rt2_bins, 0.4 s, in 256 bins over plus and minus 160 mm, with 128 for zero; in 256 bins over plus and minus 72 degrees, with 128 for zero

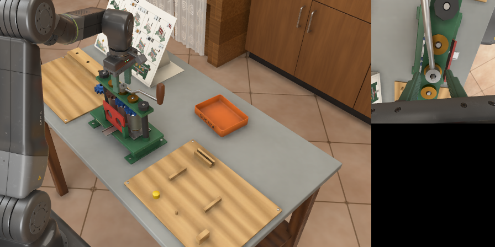R 562 207 209, -2 7 -100, -99 -14 1, 46. Base. Camera -76 -620 994, 55 48 -68, 66 -75 1

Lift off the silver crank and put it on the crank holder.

0 128 128 125 128 128 128 241 128 128 128
